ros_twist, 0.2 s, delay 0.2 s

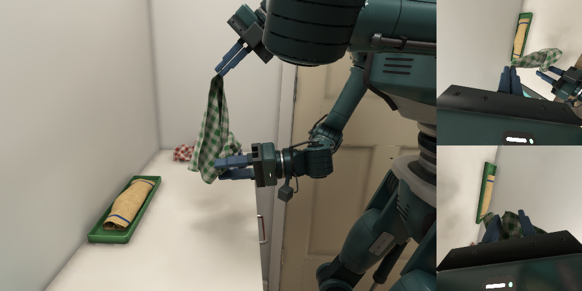R 461 54 944, 99 -1 -15, 12 57 81, 38. L 463 26 1163, 70 -8 -71, -71 1 -70, 2. Base. Camera 397 663 1208, 11 -94 -32, -99 -12 0

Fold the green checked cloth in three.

right_twist: {linear: {x: 0.000, y: 0.000, z: 0.000}, angular: {x: 0.00, y: 0.00, z: 0.00}}
right_gripper: {position: 0.025}
left_twist: {linear: {x: 0.000, y: 0.000, z: 0.000}, angular: {x: 0.00, y: 0.00, z: 0.00}}
left_gripper: {position: 0.000}
cmd_vel: {linear: {x: 0.000, y: 0.000}, angular: {z: 0.00}}
